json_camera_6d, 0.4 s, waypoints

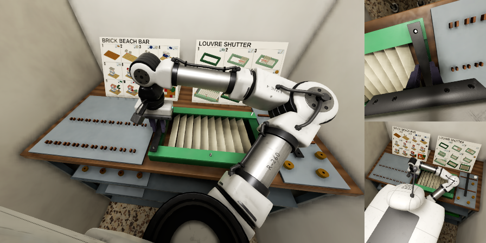R -87 26 469, 0 68 73, -99 -8 7, 24. Base. Camera 1240, 0 -70 -72
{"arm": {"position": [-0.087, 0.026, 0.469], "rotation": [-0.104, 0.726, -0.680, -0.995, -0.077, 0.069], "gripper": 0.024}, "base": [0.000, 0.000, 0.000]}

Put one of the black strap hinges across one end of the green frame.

{"arm": {"position": [-0.087, 0.032, 0.474], "rotation": [-0.104, 0.718, -0.688, -0.995, -0.076, 0.070], "gripper": 0.000}, "base": [0.000, 0.000, 0.000]}
